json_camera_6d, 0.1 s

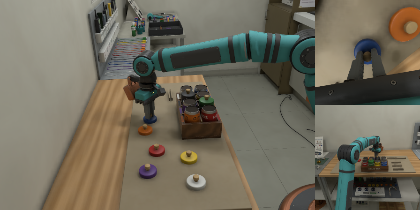R -32 41 1167, 5 88 47, -60 40 -69, 16. Camera 1466, -5 -88 -47
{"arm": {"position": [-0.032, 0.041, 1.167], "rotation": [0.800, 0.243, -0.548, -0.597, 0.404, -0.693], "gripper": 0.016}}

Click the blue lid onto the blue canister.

{"arm": {"position": [-0.033, 0.026, 1.159], "rotation": [0.800, 0.242, -0.548, -0.597, 0.403, -0.694], "gripper": 0.000}}
